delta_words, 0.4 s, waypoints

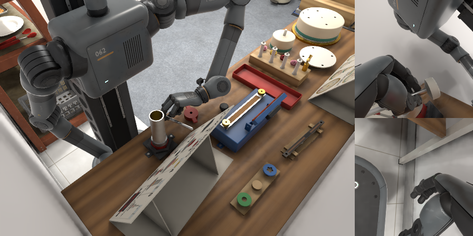R -371 1250 574, -29 88 36, 5 40 -92, 66, tips 16 5 124, 27 88 125, 6 88 125, -13 40 67. L -54 737 624, -59 74 -33, 69 67 28, 3, tips 17 -38 123, 25 -58 124, 6 -56 124, -14 -42 56. Base. Camera 1621, -2 77 64, 100 2 0

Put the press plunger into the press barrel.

R right 0 open 1t500500500i500500500m500500500r500500500 L right 3 up 6 away 1 tipaway 0 close 3t503479492i499511496m500509496r500500500 B500500500
